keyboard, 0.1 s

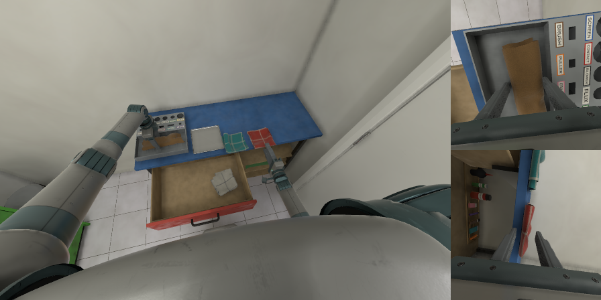R 248 813 518, -21 7 97, -1 -100 7, 46. L -408 793 553, -2 100 7, -22 -7 97, 81. Base. Head -12 58. Camera 1607, 0 85 53, 100 0 0

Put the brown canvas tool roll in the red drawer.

R> w2 L> f2
